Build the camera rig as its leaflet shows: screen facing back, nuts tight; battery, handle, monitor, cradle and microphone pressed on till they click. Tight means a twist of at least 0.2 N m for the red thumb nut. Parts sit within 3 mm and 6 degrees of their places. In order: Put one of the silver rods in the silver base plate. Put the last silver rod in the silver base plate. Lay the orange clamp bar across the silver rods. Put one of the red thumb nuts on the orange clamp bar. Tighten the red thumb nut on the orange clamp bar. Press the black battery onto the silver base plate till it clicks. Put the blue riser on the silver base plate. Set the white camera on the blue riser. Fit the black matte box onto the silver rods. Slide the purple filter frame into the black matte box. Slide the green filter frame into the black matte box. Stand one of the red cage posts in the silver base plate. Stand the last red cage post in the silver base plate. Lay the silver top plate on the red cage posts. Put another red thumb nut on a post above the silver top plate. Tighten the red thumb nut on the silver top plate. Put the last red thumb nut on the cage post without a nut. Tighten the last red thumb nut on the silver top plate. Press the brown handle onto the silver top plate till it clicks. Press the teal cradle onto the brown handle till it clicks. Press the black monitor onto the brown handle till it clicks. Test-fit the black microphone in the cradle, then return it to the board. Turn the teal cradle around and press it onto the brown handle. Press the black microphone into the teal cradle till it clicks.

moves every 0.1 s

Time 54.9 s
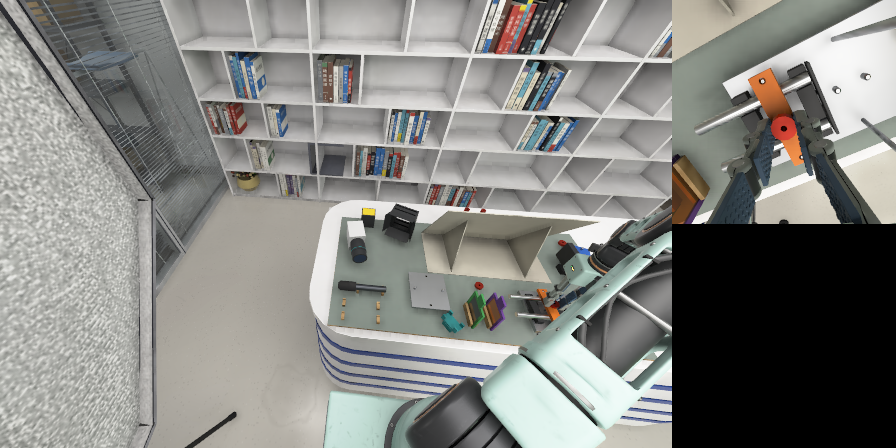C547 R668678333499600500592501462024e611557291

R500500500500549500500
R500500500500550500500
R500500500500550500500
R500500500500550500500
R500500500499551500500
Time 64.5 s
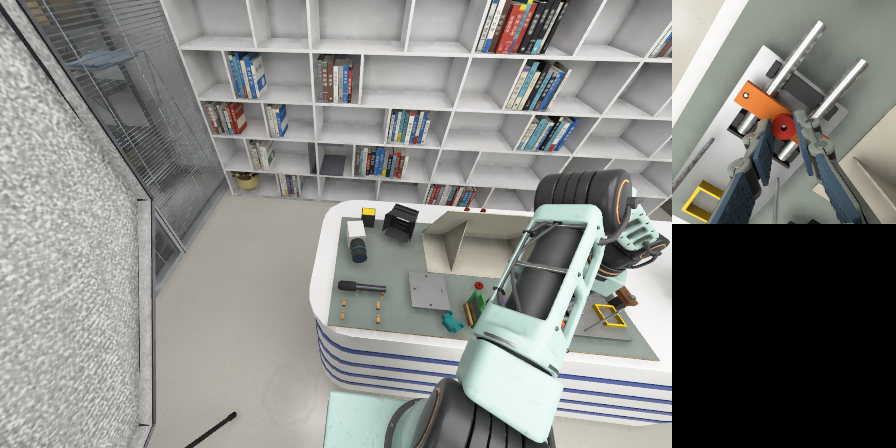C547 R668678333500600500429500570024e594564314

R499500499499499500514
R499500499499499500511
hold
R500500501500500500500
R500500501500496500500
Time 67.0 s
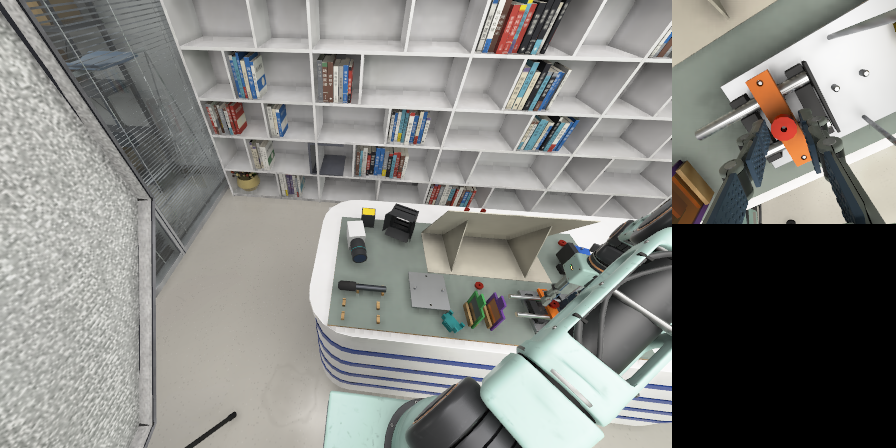C547 R668678334500600500597500475035e611557291

R500500500500448500500
R500500500500449500500
R500500500500449500500
R500500500500449500500
R500500500500448500500
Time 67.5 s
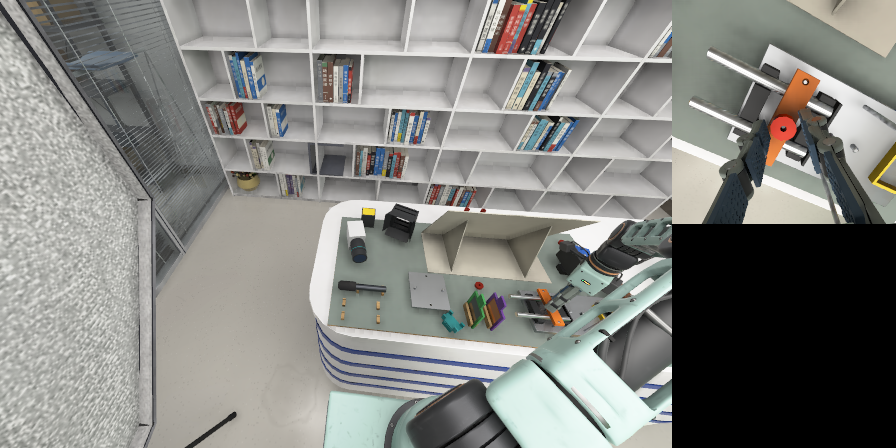C547 R667678334500600500575500566035e615558285

R500500500500448500500e510505484
R500500499500448500500
R500500499500452500500
R500500500500470500500
R500500501500489500500
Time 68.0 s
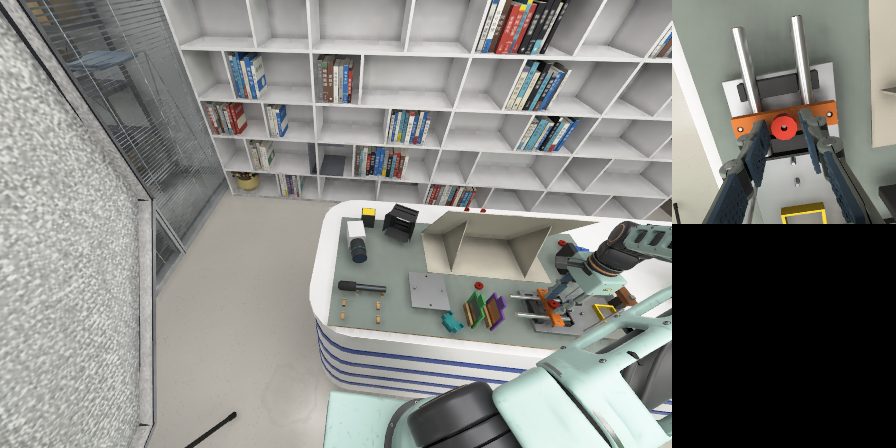C546 R667678333500600500500500600035e619560278

R500500501
R500500500500500500477
hold
hold
hold
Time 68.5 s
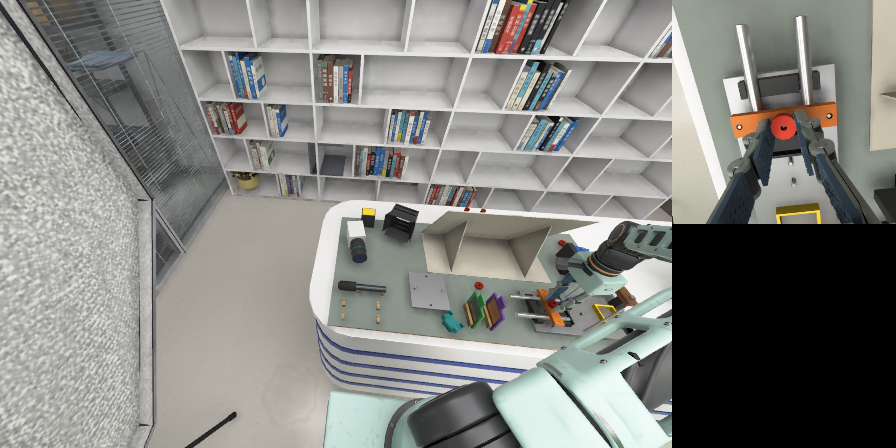C547 R668678333500600500498500600025e619561278

hold
hold
R499500500500504500500
R499501500500522500500
R499501500500541500500
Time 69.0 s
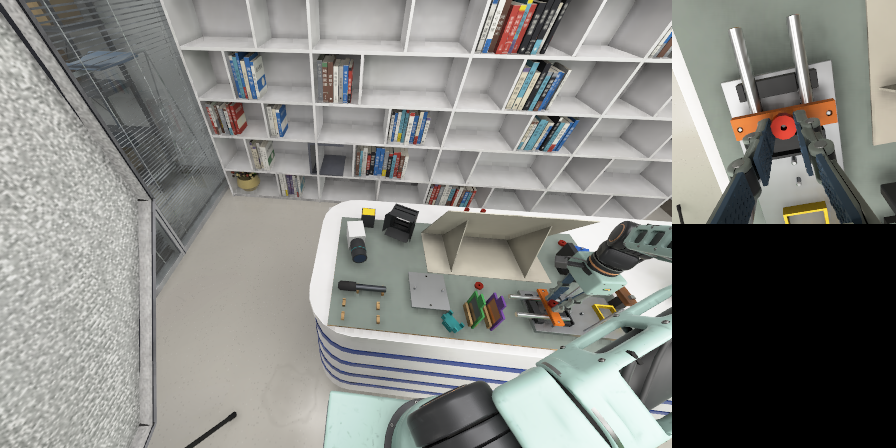C546 R668678334500600500512500599024e618560279

R499501500500550500500
R499501500500552500500
R500501500500552500500
R500501501500552500500
R500501501500551500500
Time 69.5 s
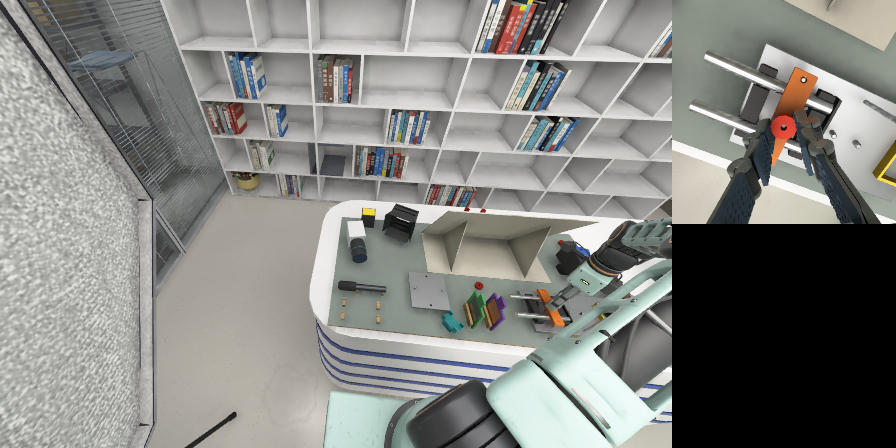C546 R668678333500600500589500546024e614558286

R500501501500551500500
R500501501500551500500
R500501501500551500500
R500501501500552500500
R500501501500551500500
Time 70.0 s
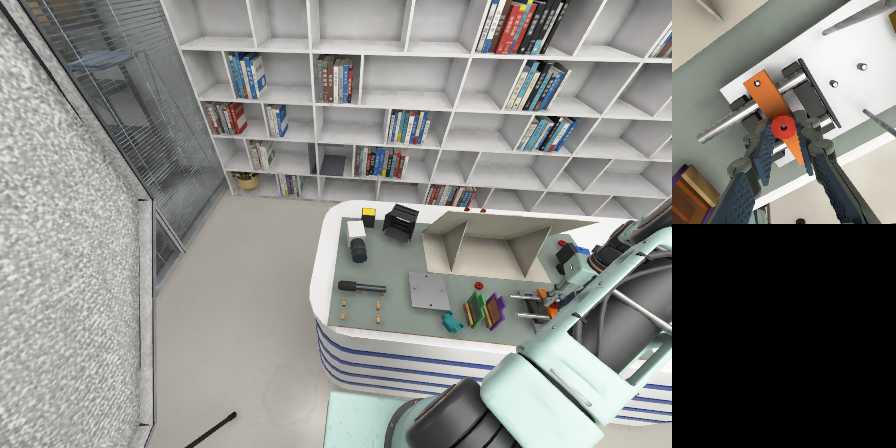C546 R668678333499600500587500451024e610557293

R500501501500551500500
R501501501500551500500
R501501501500551499500
R501501500500552499500
R501501500500552499500
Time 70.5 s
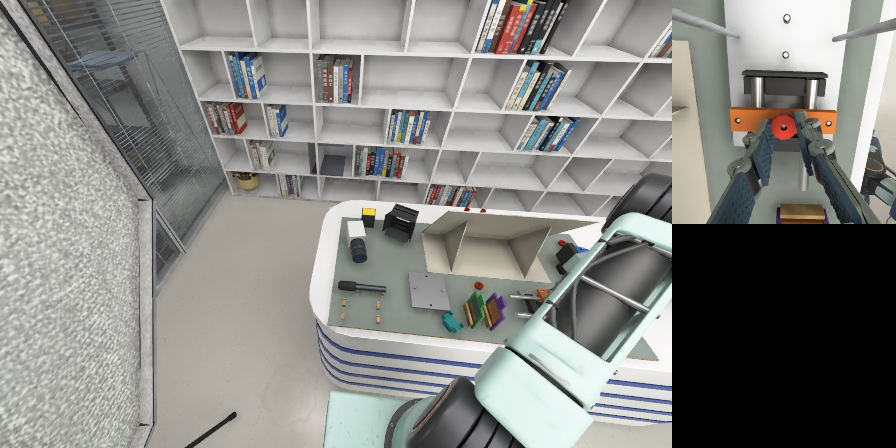C546 R668678333499600500508500400024e605557300

R501501500500552500500
R501501500500552500500
R501501500500551499500
R500501500499551499500
R500501499499552500500
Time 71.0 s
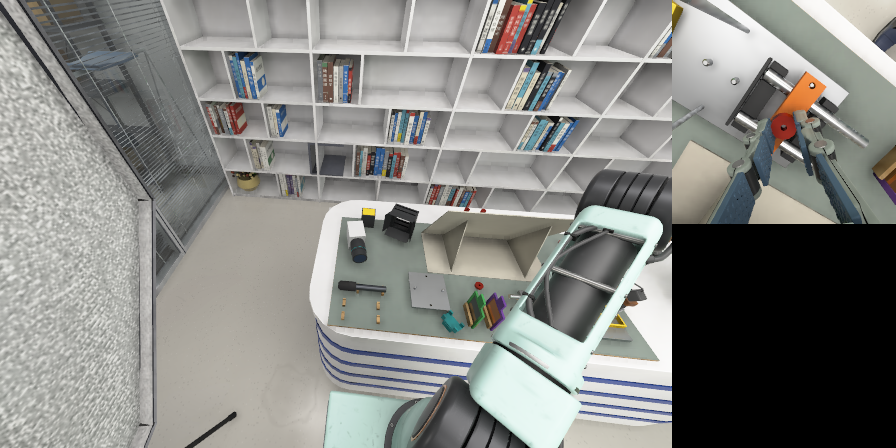C546 R668678334500600500422500437024e600559306

R500501499500552500500
R500501499500551500500
R500501499499551500500
R500501499499552500500
R500501499499551500500
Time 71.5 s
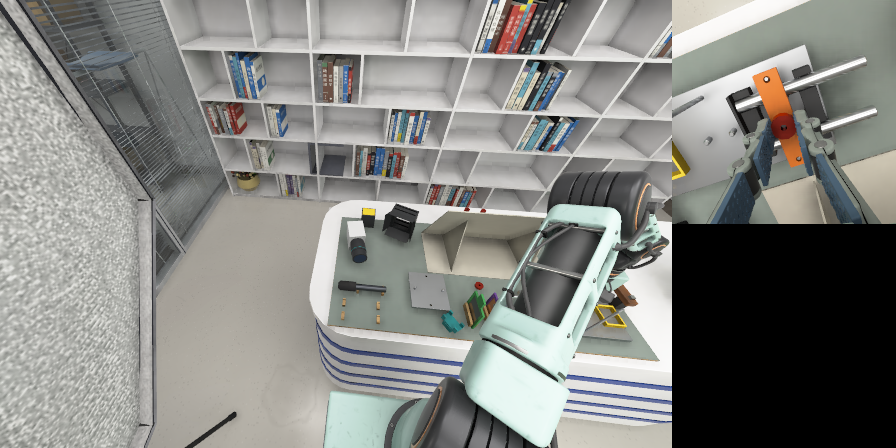C547 R668678334500600501405500530024e596563312

R499501499499548500500
R499500499499530500500
R499500499499510500500
hold
hold
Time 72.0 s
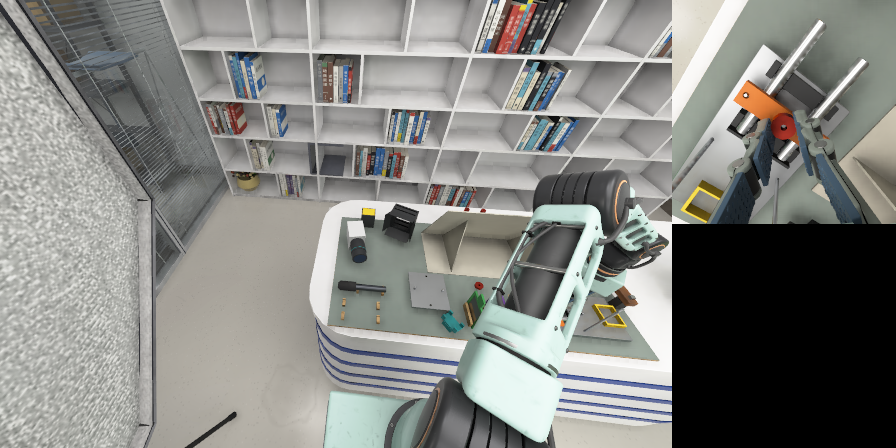C547 R668678334500600500429500570024e594565315

R499500499500500500515
R499500499500500500511
hold
R500500501
R500500501499488500500
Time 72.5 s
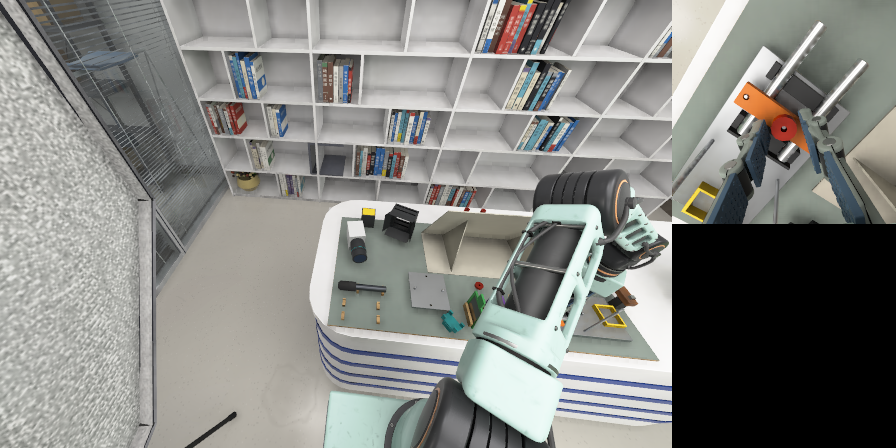C547 R668678333500600500427500569035e594565315

R500500500499467500500
R501500500500452500500
R500500500500449500500
R500500499500449500500
R500500500500448501500
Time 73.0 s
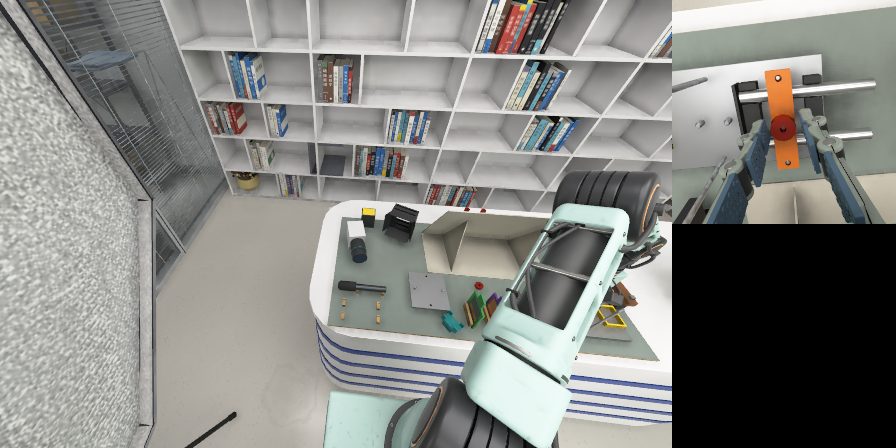C547 R668678333500600500401500486035e597561310

R501500500500449501500
R500500500500449500500
R499500500500448500500
R500499500500448500500
R501500500500448501500
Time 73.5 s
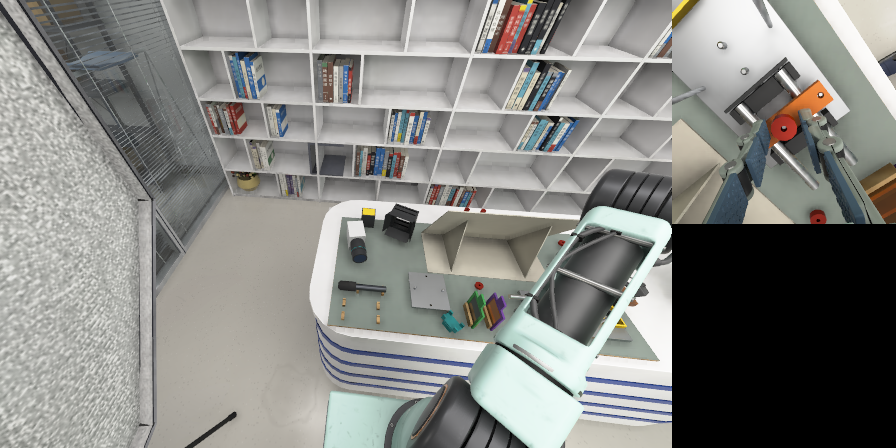C547 R668678333500600500457500410035e601558304

R500500500500449501500
R500500500500449500500
R500500500500448500500
R500500500500449500500
R500500500500449501500
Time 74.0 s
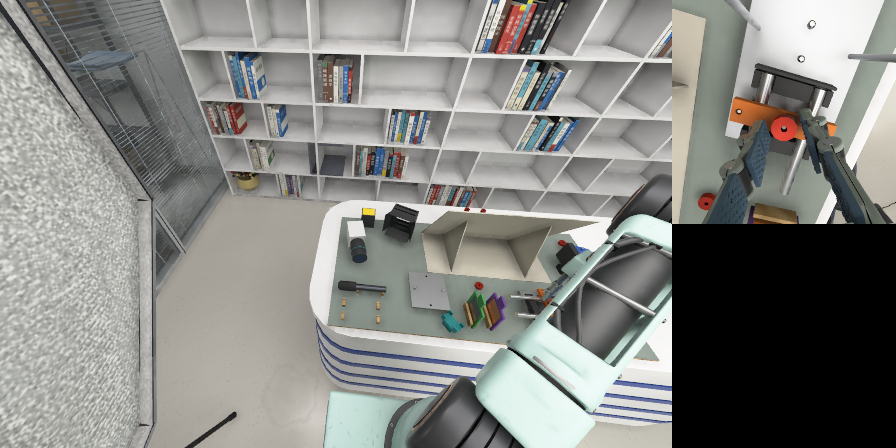C547 R668678333500600500551500414035e606557298

R500500500500448501500
R500500500500448500500
R500500500500448500500
R500500500500449500500
R500500500500450500500e511502484
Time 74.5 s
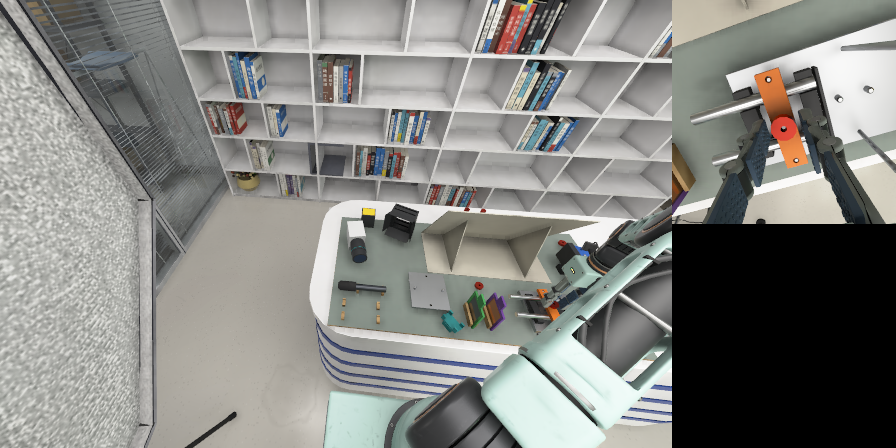C547 R668678333500600500600500494035e611557291

R500500500500448500500
R500500500500448500500
R500500500500449500500
R500500500500450500500
R500500500500448500500
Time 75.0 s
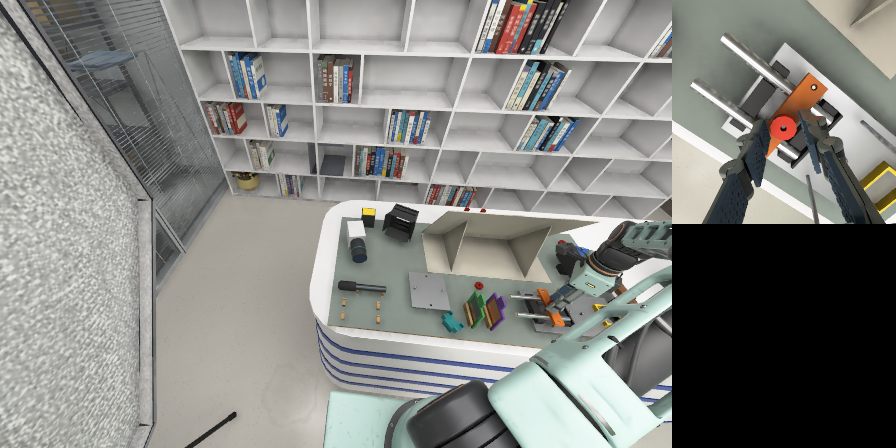C546 R667678334500600500560500580035e616558283

R500501500500449500500
R500501499500449500500
R500500500500461500500
R500499500500481500500
R500500500
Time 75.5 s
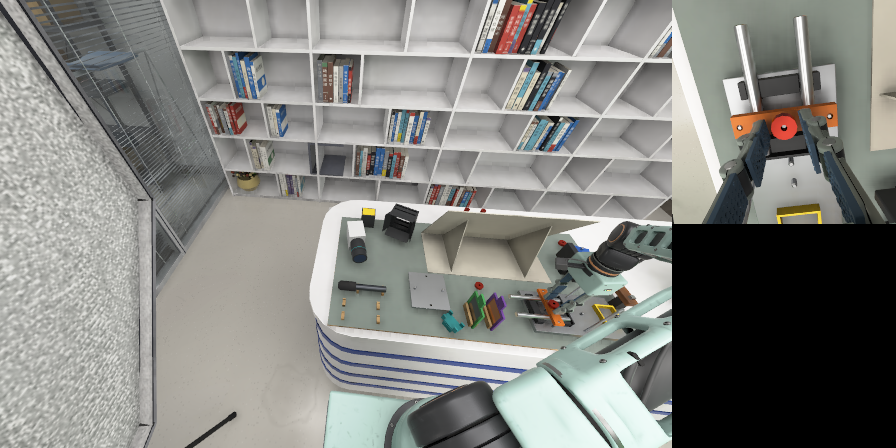C547 R667678333500600500498500600035e619560278

hold
R500500500500501500477
R500500500
hold
hold
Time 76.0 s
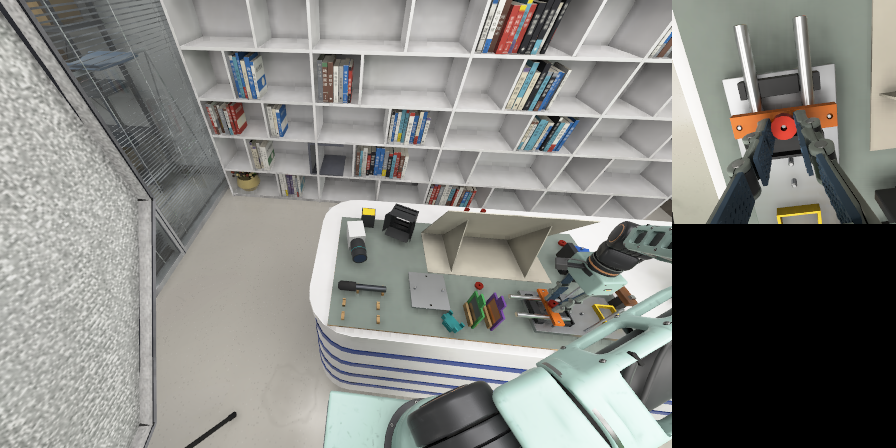C547 R667678333500600500499500600024e619561278

hold
hold
R500500500500512500500
R500500500500532500500
R500500500500547500500
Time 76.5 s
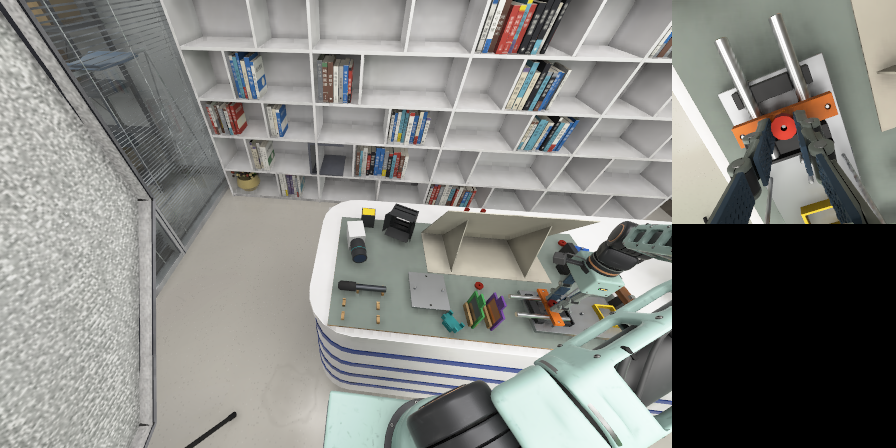C547 R668678333500600500530500595024e618560280

R500500500500551500500
R500500500500552500500
R500500500500552500500
R500500500500552500500
R500500501500551500500
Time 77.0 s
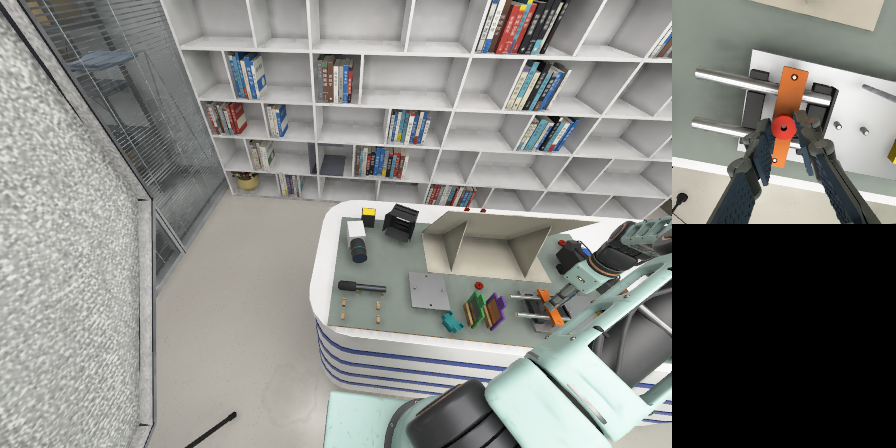C546 R668678333500600500596500528024e614558287

R500500501500551500500
R500500501500552500500
R500500501500551500500
R500500501500551500500
R500500500500552500500
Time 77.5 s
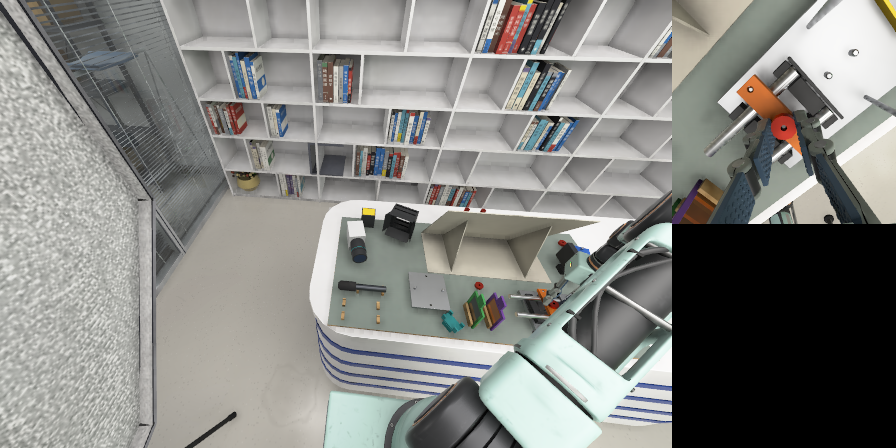C546 R667678333499600500576500435024e609557294

R500500500500552500500
R500500500500551500500
R500500500500552500500
R500500500500551500500
R500500500500551500500
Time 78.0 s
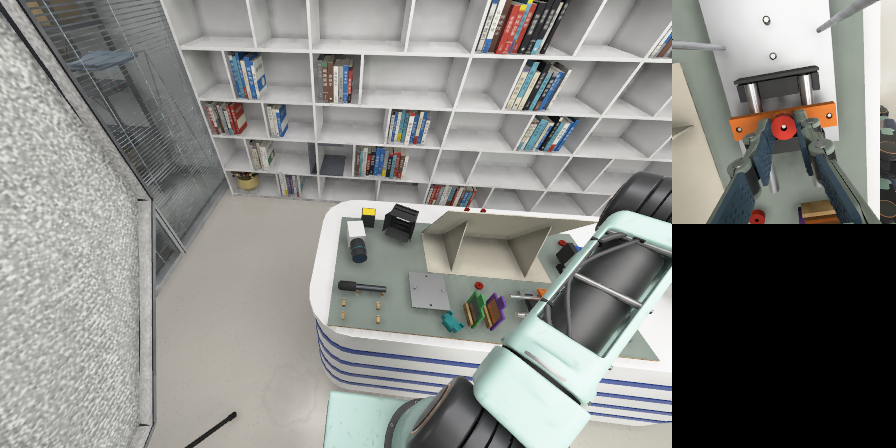C547 R668678333499600500488500401024e604557301

R500500500500551500500
R500500500500551500500
R500500500499551499500
R500500500499551500500
R500500499500551500500
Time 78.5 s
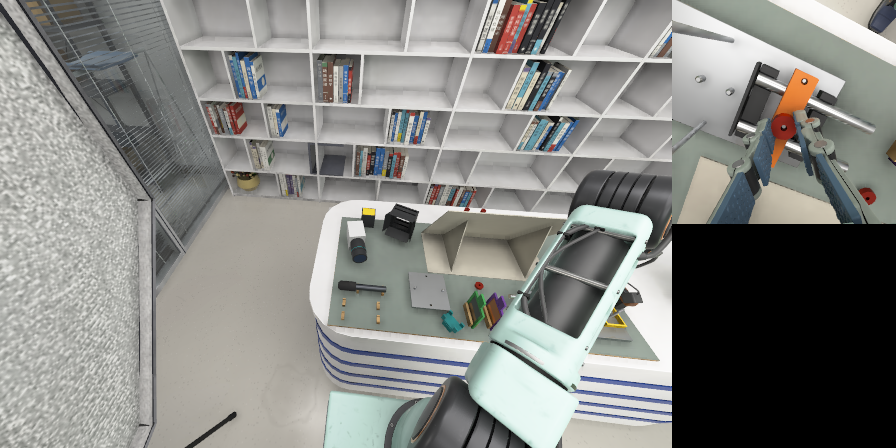C547 R668678333499600500411500454024e600560307

R500500499500552500500
R500500499499552500500
R500500499499551500500
R500500499499552500500
R499500499499553500500
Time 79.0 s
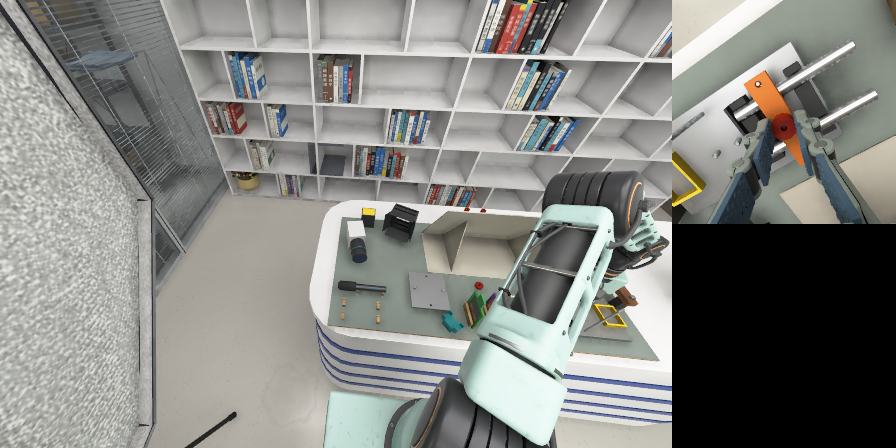C547 R668678333500600501413499549024e595563313

R499500499499540500500
R499500499499518500500
hold
hold
R499500499499499500514
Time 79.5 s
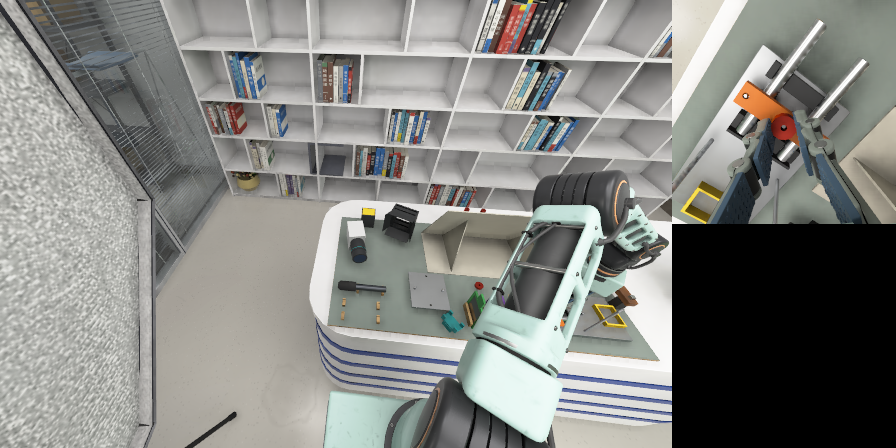C547 R668678333500600500429499570024e594565315

R499500499499499500511
hold
R500500501500500500500
R500501501500496500500
R500500500500478500500
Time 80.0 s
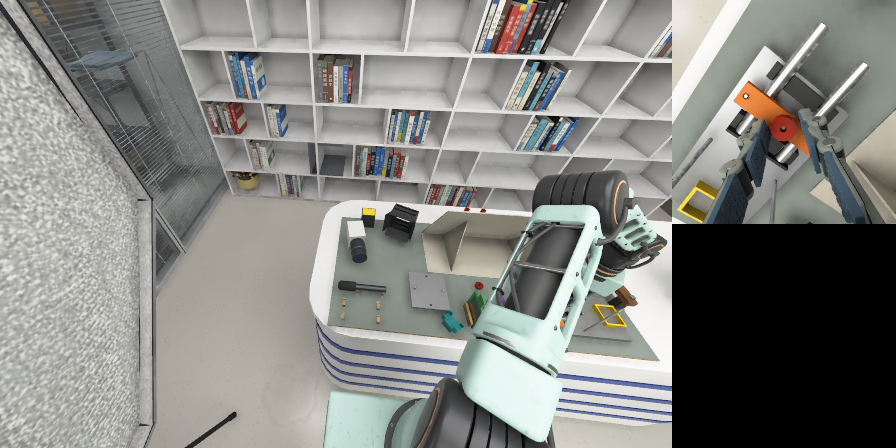C547 R668678333500600500424500565035e594565315

R501500500500459500500
R500500500500450500500
R500500500500448500500
R500500500500448500500
R500499500500447500500
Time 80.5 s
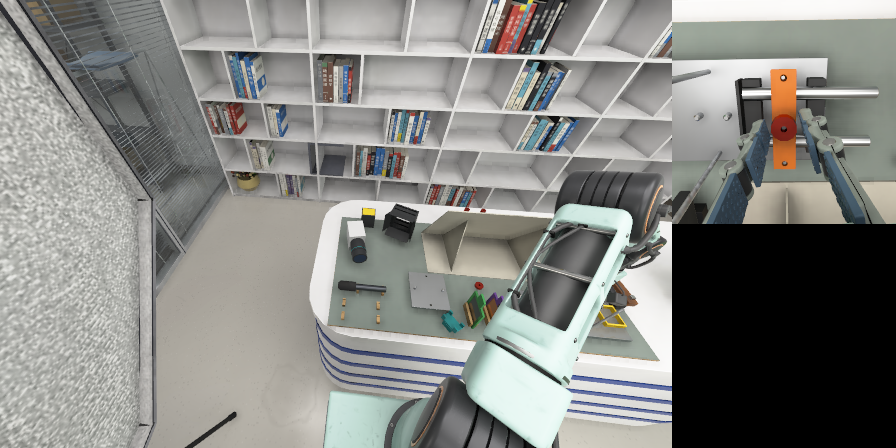C547 R668678333500600500403500477035e597561310

R500499500500448501500
R500500500500448501500
R501500500500448500500
R500500500500448500500
R500500500500449501500
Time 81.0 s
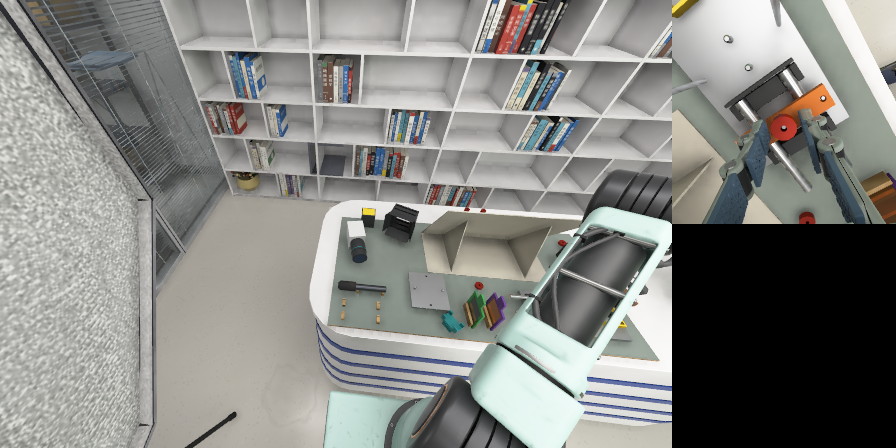C547 R668678333500600500465500406035e602558304

R500500500500448501500
R500500500500448500500
R500500500500450500500
R500500500500448500500
R500500500500449500500
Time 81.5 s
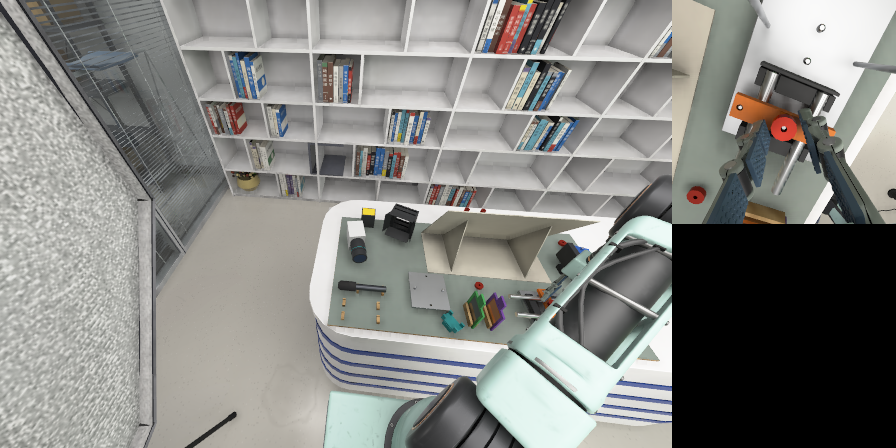C547 R668678333500600500559500419035e607557297

R500500500500449501500
R500500500500448501500
R500500500500448500500e511501484
R500500500500449500500
R500500500500449500500
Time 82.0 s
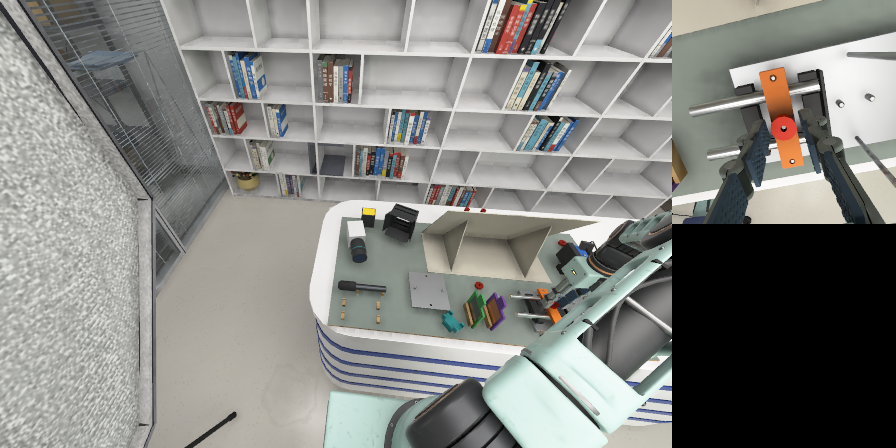C546 R668678333500600500600500505035e612557290

R500501500500448500500
R500500500500449500500
R500500500500452500500
R500500500500470500500
R500500500500490500500
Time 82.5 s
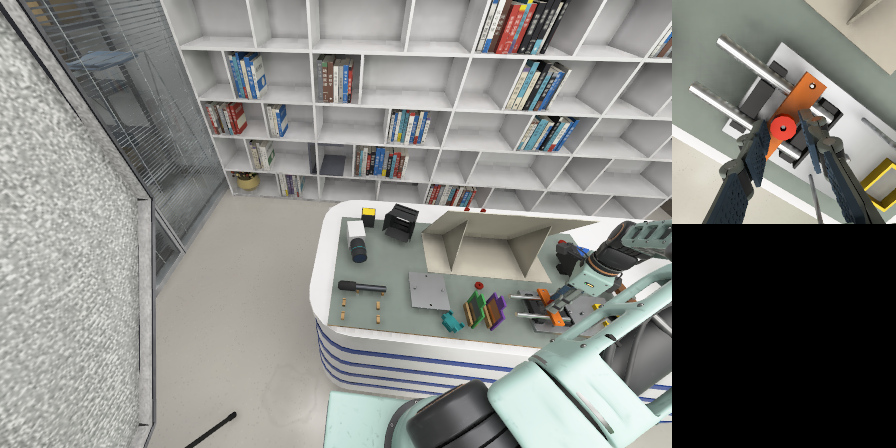C546 R668678333500600500570500572035e616558284

hold
R500500500500500500477
hold
hold
hold
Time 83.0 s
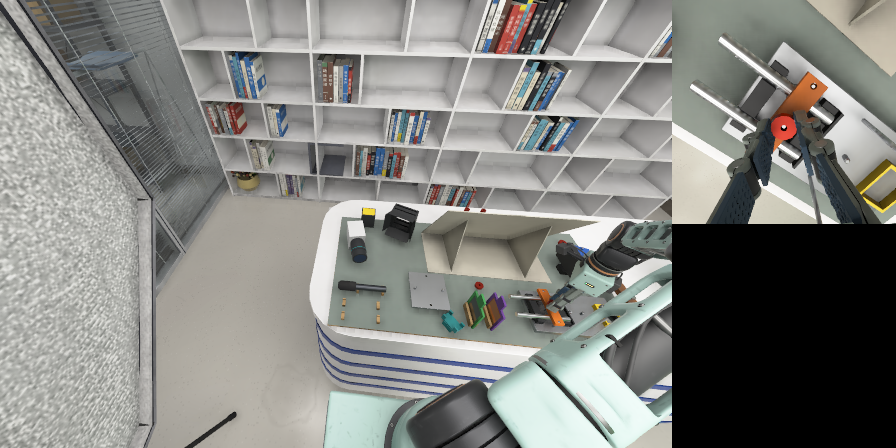C546 R668678333500600500569500572024e616558284

hold
hold
R500500500500504500500
R500500500500521500500
R500500500500539500500
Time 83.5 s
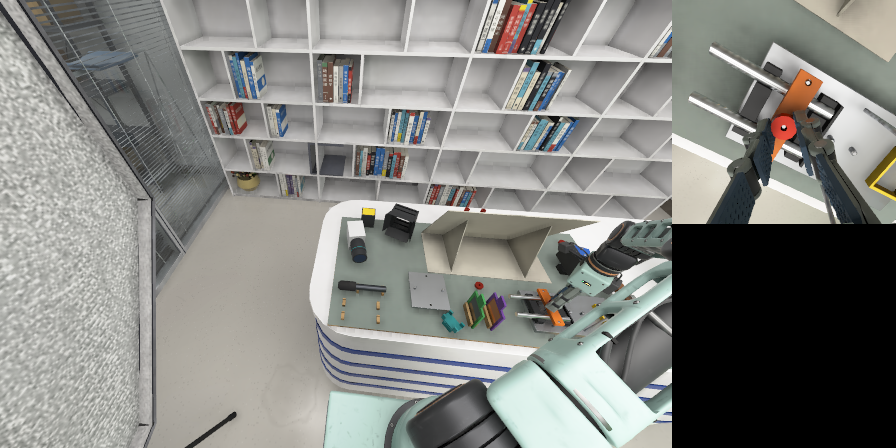C546 R667678333500600500583500555024e615558285

R500500501500547500500
R500500501500548500500
R500500501500548500500
R500500501500549500500
R500500501500548500500
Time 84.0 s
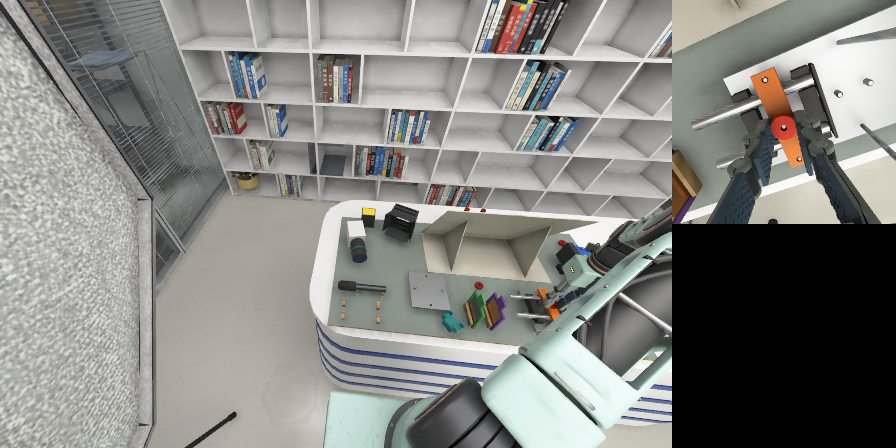C546 R667678333499600500595501468024e611557291

R500500501500548500500
R500500501500548500500
R500500500500549499500
R500500500500548499500
R501500500500547500500
